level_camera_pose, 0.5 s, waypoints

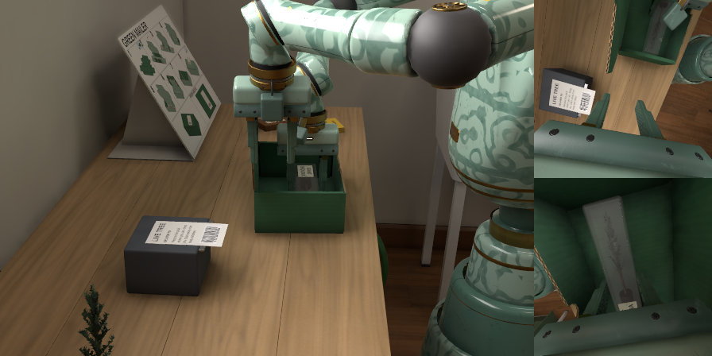R 77 559 1301, 0 100 0, -100 0 0, 45. L 10 405 1074, 1 99 15, 100 -1 -1, 45. Base. Camera 1391, 0 38 92, 100 0 0
R519640575500600500400500500045 L502601519501599515600499499045 B500500500

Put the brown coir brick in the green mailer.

R519643575500600500400500500060
